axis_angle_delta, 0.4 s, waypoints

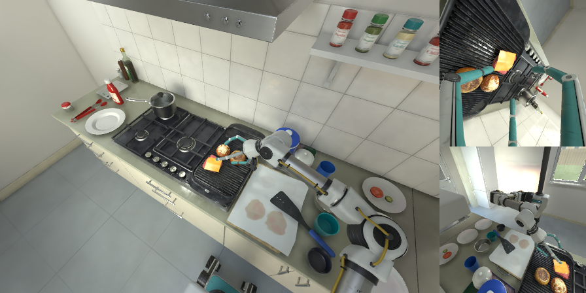R 560 272 1102, -8 71 -70, -7 69 72, 101, tips 0 -57 200, 49 29 200, -49 28 200. Base. Camera 112 35 1817, 53 32 -79, 51 -86 0

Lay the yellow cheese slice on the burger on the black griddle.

position: 0.0 -0.9 4.7; rotation: 0.76 0.03 -0.64 0.3; gripper: 10.8; thumb: 0.0 -0.3 0.0; index: 0.3 0.2 0.0; middle: -0.3 0.1 0.0
base: 0.0 0.0 0.0
